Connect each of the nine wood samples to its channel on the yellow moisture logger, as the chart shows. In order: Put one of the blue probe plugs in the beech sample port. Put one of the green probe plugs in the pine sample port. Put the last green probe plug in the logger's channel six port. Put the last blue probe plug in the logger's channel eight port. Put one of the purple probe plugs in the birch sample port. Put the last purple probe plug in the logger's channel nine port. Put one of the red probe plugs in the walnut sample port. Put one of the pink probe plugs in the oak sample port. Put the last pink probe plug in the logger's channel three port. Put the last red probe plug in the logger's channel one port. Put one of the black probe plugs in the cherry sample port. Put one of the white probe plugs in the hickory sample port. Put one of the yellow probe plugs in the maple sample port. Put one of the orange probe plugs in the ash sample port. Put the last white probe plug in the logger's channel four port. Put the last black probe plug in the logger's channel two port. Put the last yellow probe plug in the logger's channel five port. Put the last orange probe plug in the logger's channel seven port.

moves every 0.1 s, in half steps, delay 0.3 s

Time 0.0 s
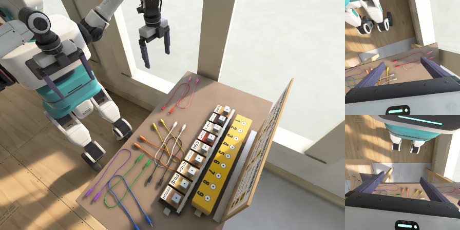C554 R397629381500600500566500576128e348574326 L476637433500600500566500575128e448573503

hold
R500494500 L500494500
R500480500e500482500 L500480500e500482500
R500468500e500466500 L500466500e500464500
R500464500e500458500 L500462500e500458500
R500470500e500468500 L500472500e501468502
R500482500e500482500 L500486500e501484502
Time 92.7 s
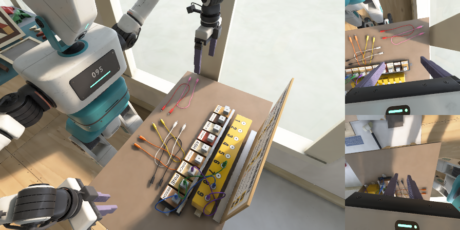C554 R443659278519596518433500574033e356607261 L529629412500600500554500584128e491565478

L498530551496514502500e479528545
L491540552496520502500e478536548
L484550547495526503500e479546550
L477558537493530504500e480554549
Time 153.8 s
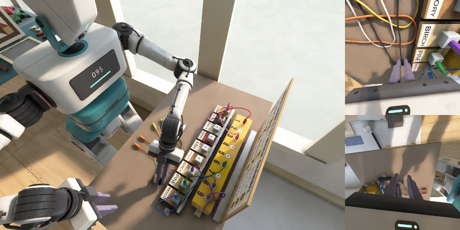C554 R443659278519597518433500574033e356606261 L479695305480587454591500460011e508633409

L533482566534544475500e498442474
L535492570534544471500e495452478
L538494568531544468500e496456484
L541494564528544467500
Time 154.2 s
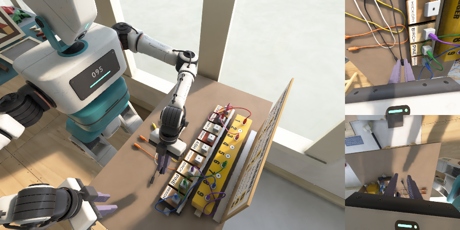C554 R442659278519597518433500574033e356606261 L482679314482595473581499441011e509620405

L546492562526544464500
L550492557522544461500
L556492550518544461500
L561494547515544460500
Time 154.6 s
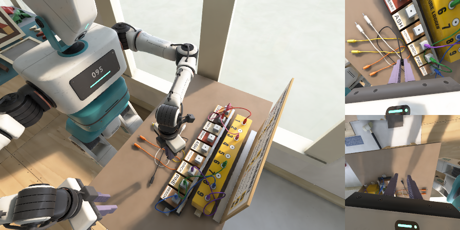C554 R442659278519597518433500574033e356606261 L490678328500600499557499418011e509611402

L565492542512542458500
L568492534507542458500
L570492529503544458500e513470538
L573492527500544457500
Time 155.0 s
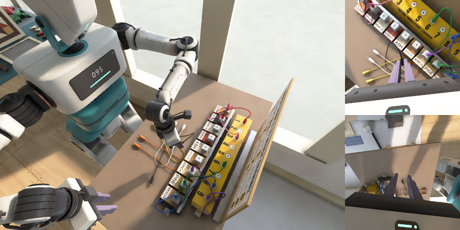C554 R442659278519596518433500574033e356606261 L501676338527596507530499405011e510604404

L575490526498542458500
L573490523494542458500
L571488519489544458500
L564492518487542462500
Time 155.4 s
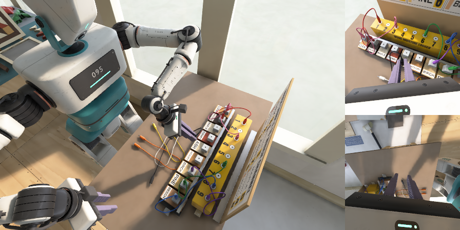C554 R443659278519596518433500574033e356606261 L518674346560579494492499400011e513598412

L545504512490530473500
L526518507494518485500e506526537
L513516502496508493500e503524519
Le501514511
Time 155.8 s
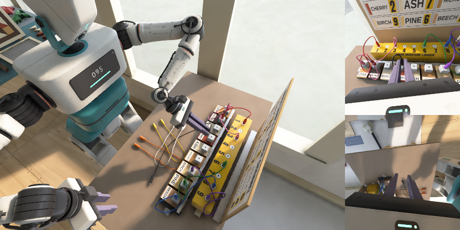C554 R443659278519596518433500574033e356606261 L532672351575560471464500407011e516597429

hold
hold
hold
hold
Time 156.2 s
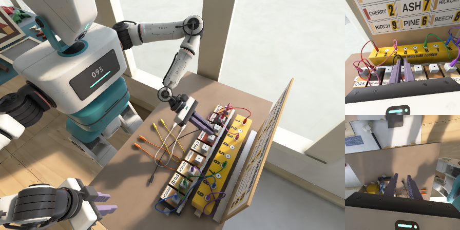C554 R442659278519597518433500574033e356606261 L537675352576550460453500412011e517601434

hold
hold
L501510502501500502500
L504520503
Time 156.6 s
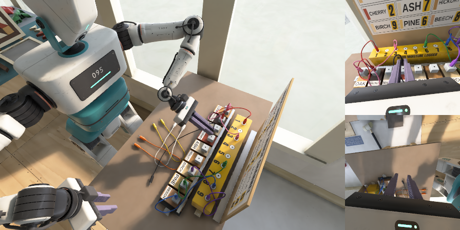C554 R443659278519597518433500574033e356607261 L537675352576550460453500412011e517601435

L503524501501500502500
L500522500e502524504
L500520500e503528510
L501522502e502526508
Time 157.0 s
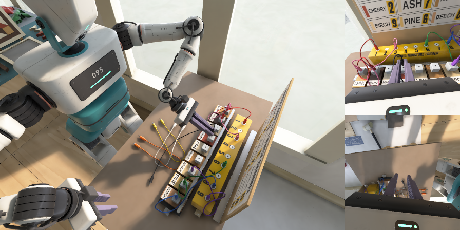C554 R442659278519597518433500574033e356607261 L537677352576551460454500411011e517602435

hold
hold
hold
hold
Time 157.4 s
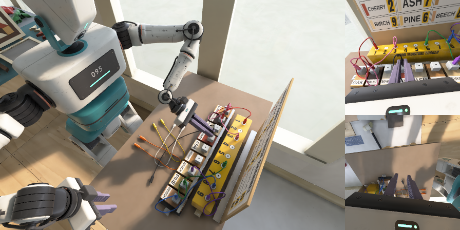C554 R442659278519596518433500574033e356606261 L537679352577549460454500411011e518607435

L503508501
L503498501
L501498502505500509500
L500502500505500509500
L497512499
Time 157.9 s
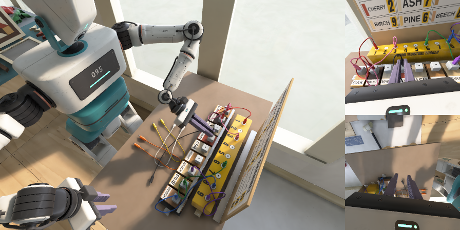C554 R442659278519596518433500574033e356606261 L537679352577550460453500411011e518607436

L500518500
L500516500
L500512500
hold
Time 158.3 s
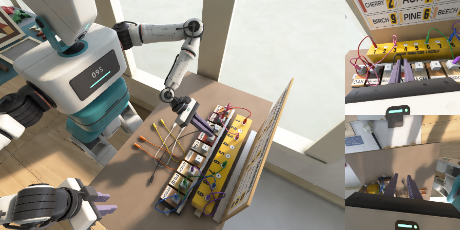C554 R442659278519597518433500574033e356606261 L537679353574555461454500411011e518605437

hold
L498516501
L498524501
L498532501
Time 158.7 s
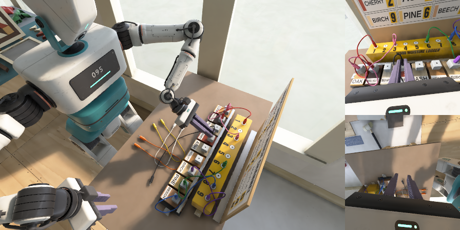C554 R442659278519597518433500574033e356606261 L537681353574555461454500411011e518606436

L498536501501500502500
L498530501
L500530500504502507500
L502530499510502519500
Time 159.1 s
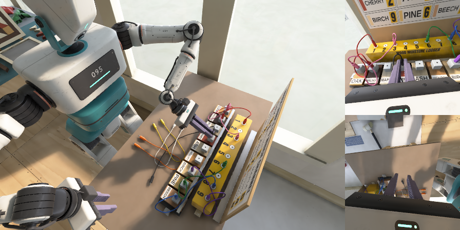C554 R442659278519596518433500574033e356606261 L537682353575553461454500411011e518608436

L504530498514502527500
L504530498511500521500
L502528499
L500522500501502506500
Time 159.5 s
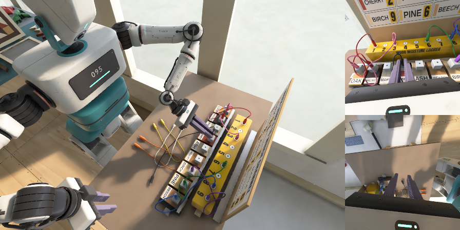C554 R442659278519596518433500574033e356606261 L537682352574555462454500411011e518607436

L500512500500502504500
L500504500501500502500
L498496501499500498500
hold
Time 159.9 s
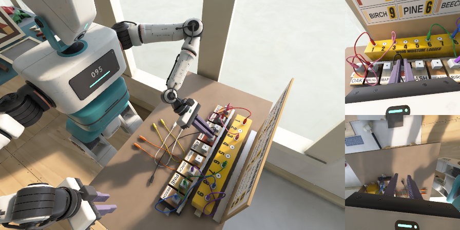C554 R442659278519596518433500574033e356606261 L538682352571561463454500411011e518605437

hold
L499494498
hold
hold
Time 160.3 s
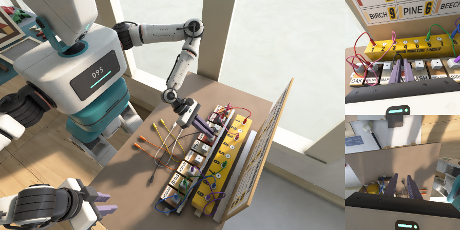C554 R443659278519597518433499574033e356606261 L537682352571560463454500411011e518605437

hold
L500498500
L500502500500500500516
L500504500
hold
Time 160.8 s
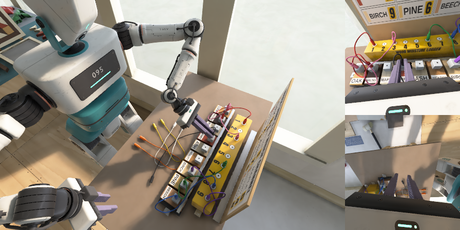C554 R443659278519597518433500574033e356606261 L538682352571560463454500411011e518605437

hold
hold
hold
hold
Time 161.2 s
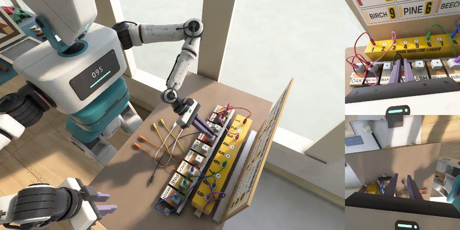C554 R442659278519597518433500574033e356606261 L538682352571560463454500411018e518605437

hold
hold
hold
hold
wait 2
